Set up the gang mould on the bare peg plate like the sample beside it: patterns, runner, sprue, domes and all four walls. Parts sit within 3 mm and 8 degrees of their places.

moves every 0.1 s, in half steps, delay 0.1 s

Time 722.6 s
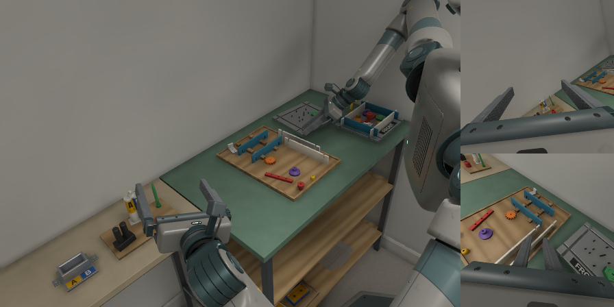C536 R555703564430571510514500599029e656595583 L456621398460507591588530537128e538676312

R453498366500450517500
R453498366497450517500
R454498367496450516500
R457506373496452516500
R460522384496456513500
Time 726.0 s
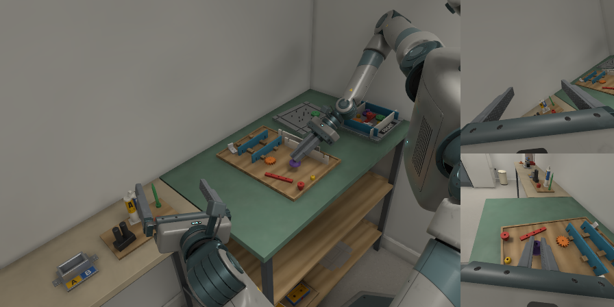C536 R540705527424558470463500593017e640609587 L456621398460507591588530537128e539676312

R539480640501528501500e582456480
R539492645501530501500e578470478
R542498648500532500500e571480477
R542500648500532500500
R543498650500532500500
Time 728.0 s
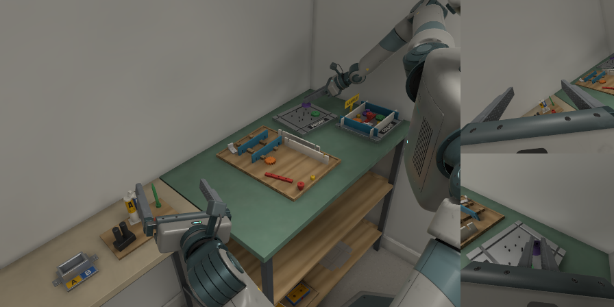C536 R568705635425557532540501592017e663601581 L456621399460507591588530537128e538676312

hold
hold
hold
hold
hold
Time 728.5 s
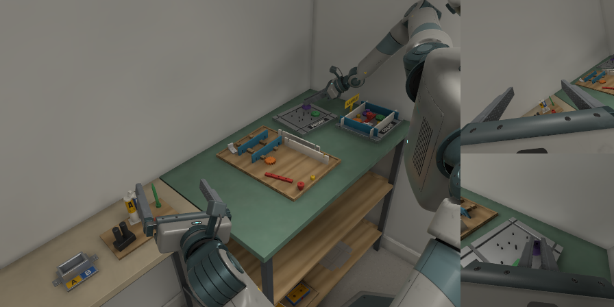C536 R569709638426557534542500591017e660603582 L456621399460507591588530537128e538676312

R500500497
R497504497
R497510497
R499514499
R501514499
R501514499
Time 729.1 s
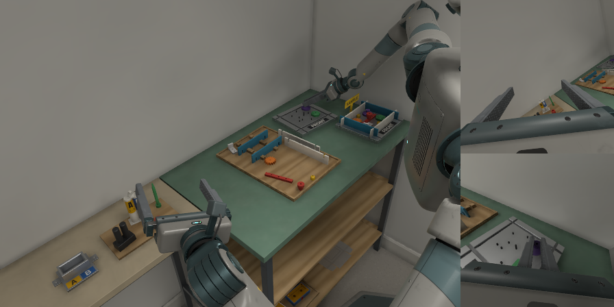C536 R568710638425557534542500591017e658603583 L456621399460507591588530537128e538676312

R500510497
hold
R503500497
hold
hold
R501500499500500500510
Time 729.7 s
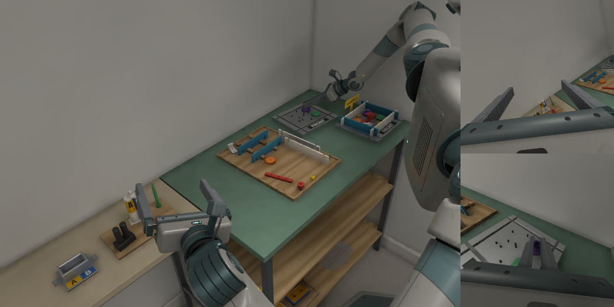C536 R568712638425557534542500591017e656604583 L456621399460507591588530537128e538676312

R501500499500500500509
hold
hold
R503494497
R501480496
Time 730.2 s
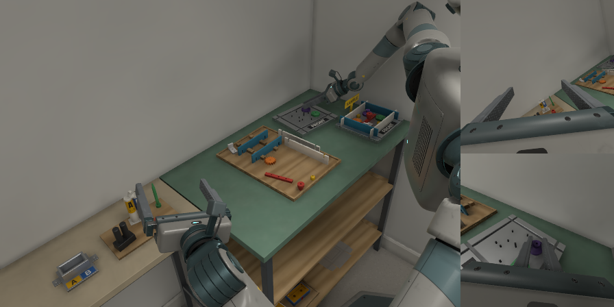C536 R568713638425557534542500591026e656604583 L456621399460507591588530537128e538676312

R500466492
R486448472501498499500
R473440445500494497500
R456450414500490497500
R443466387499488499533
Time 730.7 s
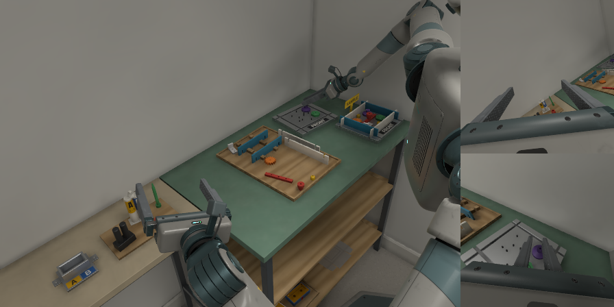C536 R566706633426558534541499591026e662602581 L456621399460507591588530537128e538676312

R431484370499486499500
R429494365497484497500
R429498362499484496500
R430498363499484496500
R431498362499486496500
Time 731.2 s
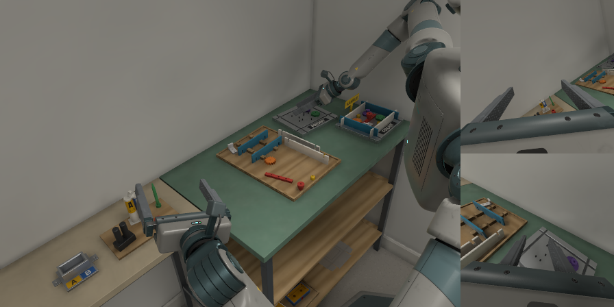C536 R553703609424559526532500595059e659598582 L456621399460507591588530537128e538676312

R430498363499486496500
R430498363499486496500
R430498363500486497500
R430498363499486499500
R430498363499486499500
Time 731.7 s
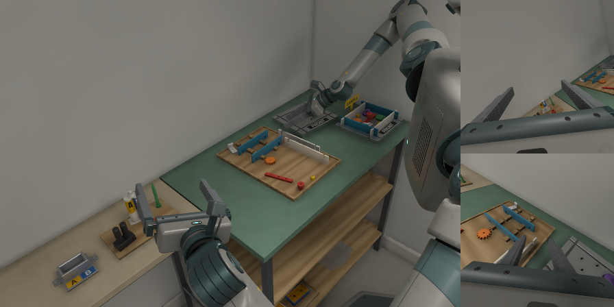C536 R539703583423561519524500597059e649600585 L456621399460507591588530537128e538676312

R430498363499484496500
R430498363499484496500
R431498365499484496500
R434504367499486496500
R443524384500488497500e414576499
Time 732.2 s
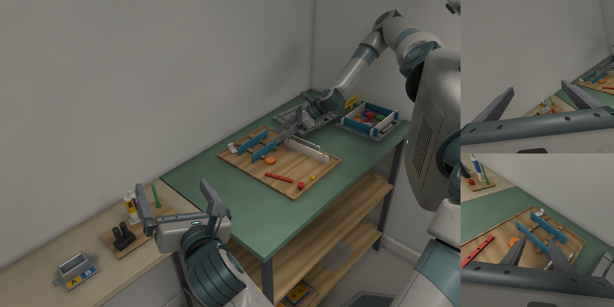C536 R525703557423563511514500599059e637610588 L456621398460507591588530537128e538676312

R454546407e417574496
R471556441500494500500
R484554468
R496536487
R501520493
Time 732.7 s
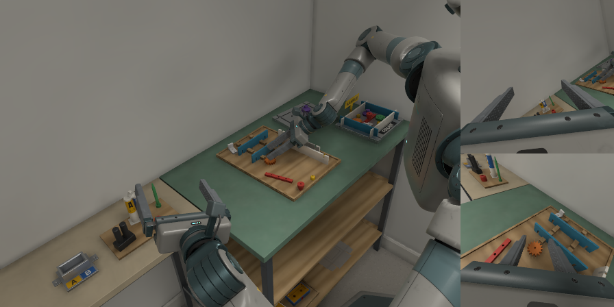C536 R517712543424564507509500600059e623623587 L456621398460507591588530537128e538676312

hold
hold
hold
hold
R500508500
R499518501
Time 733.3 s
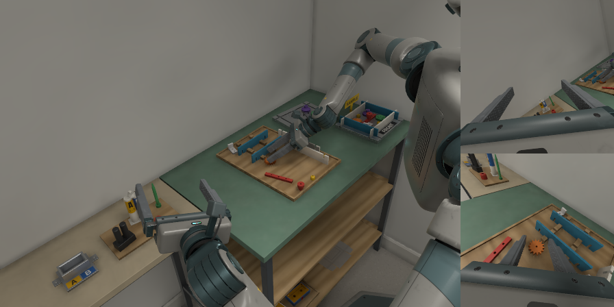C536 R517714543424564507509500600059e622625587 L456621398460507591588530537128e538676312

R499526501
R500524500
R500516500
hold
R503502500
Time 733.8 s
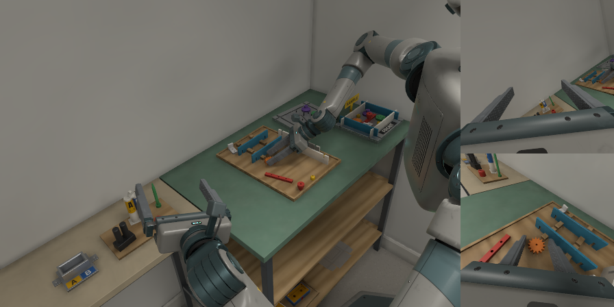C536 R517718543424564507509500600059e621627586 L456621398460507591588530537128e538676312

R504500499500500500483
hold
R501498499
R501498499
R501496499
R501484499500500500494
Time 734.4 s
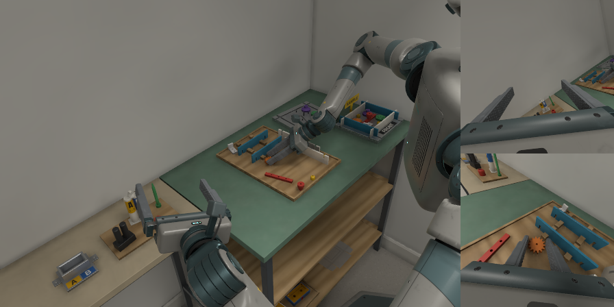C536 R517718543424564507509500600046e620628586 L456621398460507591588530537128e538676312

R501466501
R506438511500502500500
R513416527500504500500
R526410556500508500500
R539422586500512500500
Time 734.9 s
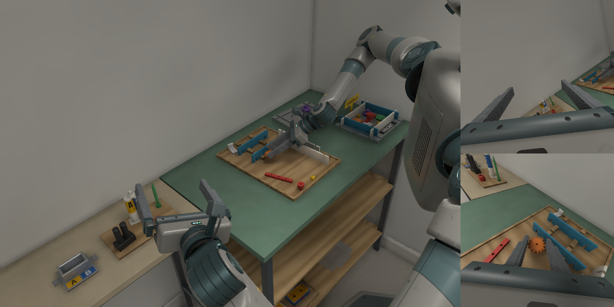C536 R518709545424564508510500599046e623623587 L456621398460507591588530537128e538676312

R549446610500516500500
R554470624500518500500
R556486634501520501500
R557494638501520501500
R560498638500522500500
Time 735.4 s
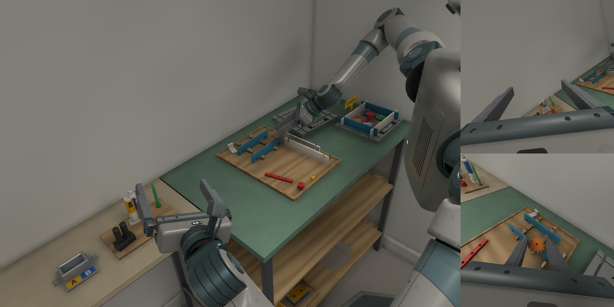C536 R527701567425564516521500598046e638609588 L456621398460507591588530537128e538676312

R560498638500522500500
R560496638501522499500
R562496640501522499500e541474490
R560496638501522499500
R560498638501522501500
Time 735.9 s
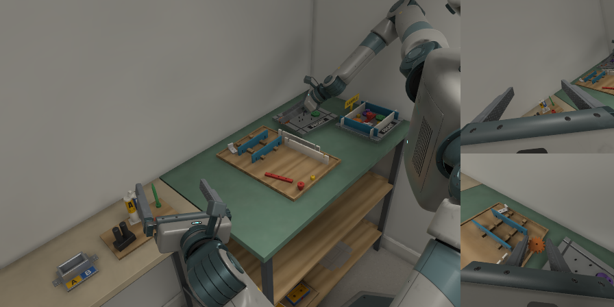C536 R538701595428565526535500594046e647600586 L456621398460507591588530537128e538676312

R562500637501520501500
R559508631501520501500
R549526610500516500500
R537546582501512499500
R523554548501508499500
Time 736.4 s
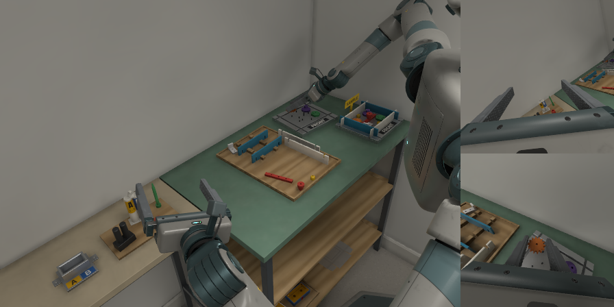C536 R548703620432564535546500589046e652598584 L456621399460507591588530537128e538676312

R513552524
R506534506
hold
R503504497
hold
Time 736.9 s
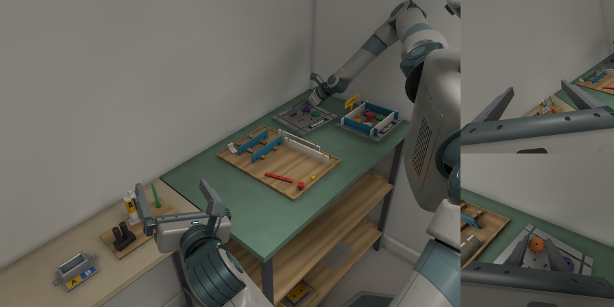C536 R550711624433564537548500587046e649603585 L456621399460507591588530537128e538676312

hold
R501498499
hold
R499502499499500501500
R497506500
R497510500500500503500
R499512499
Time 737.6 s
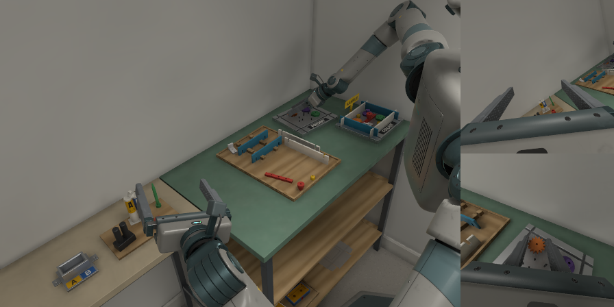C536 R550712624433564537549500587046e648603586 L456621399460507591588530537128e538676312

R501514499
R503516497
hold
R501506499
hold
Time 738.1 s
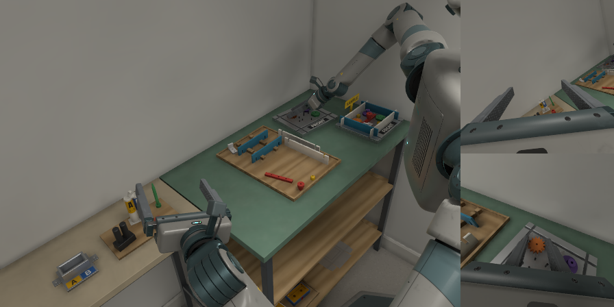C536 R550715625432564537549500587046e646605586 L456621399460507591588530537128e538676312

hold
hold
hold
R501500499499500499510
R501500499499500499509
hold
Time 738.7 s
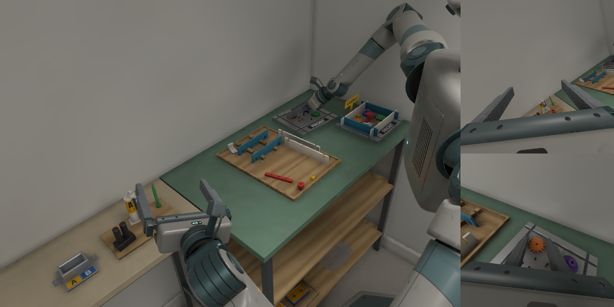C536 R550715625432564537549500587056e646605586 L456621398460507591588530537128e538676312

hold
R503488497
R503474497
R497450494
R486424486500504500500
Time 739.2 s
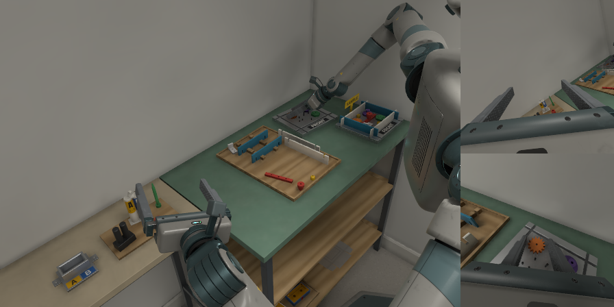C536 R550715625433564537549500587055e647605586 L456621399460507591588530537128e538676312

R463418469500510500500
R433434445500516500500
R409462424499522499475
R395484413497524494500
R391496409497526494500
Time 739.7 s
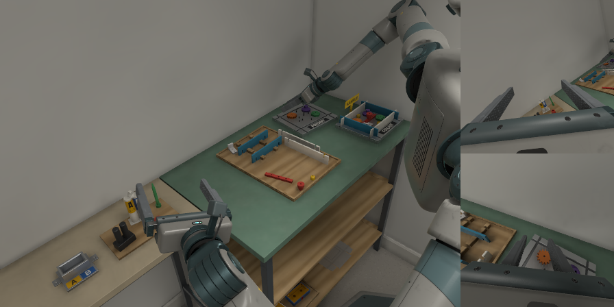C536 R541702618435564542555501584047e647601586 L456621398460507591588530537128e538676312

R392498407497526494500
R391498406496528496500e378582506
R391496406497528497500e363578499
R388496406497528497500
R386496407499528496500
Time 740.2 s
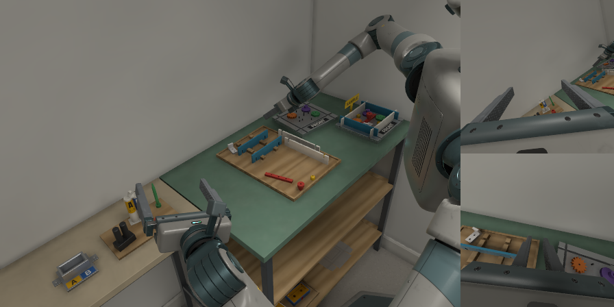C536 R519702601446567551569501572030e627615588 L456621399460507591588530537128e538676312

R386496407497528497500
R386496407497528497500
R388496406497528497500
R388496406497528497500
R395504413497526497500
